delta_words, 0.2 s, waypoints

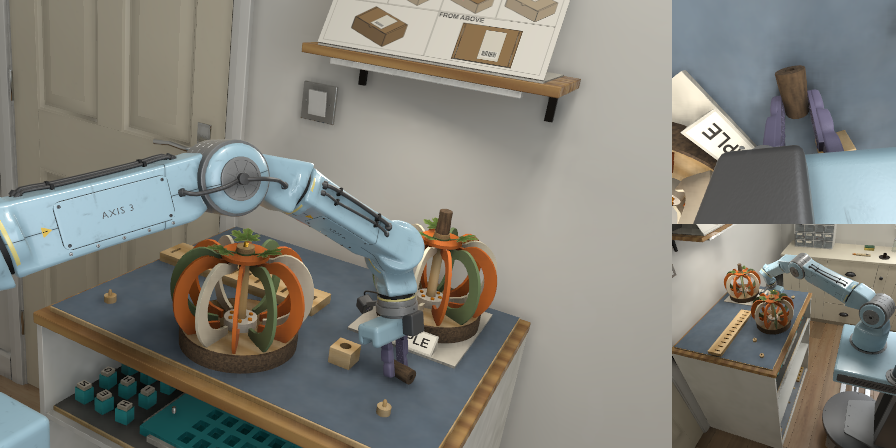R 178 581 956, 18 97 -18, -70 0 -72, 24. Base. Camera 610, 4 34 94, 99 -12 0

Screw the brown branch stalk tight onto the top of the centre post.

R left 16 up 45 away 3 tipaway 3 ccw 10 tipleft 4 close 6 B500500500
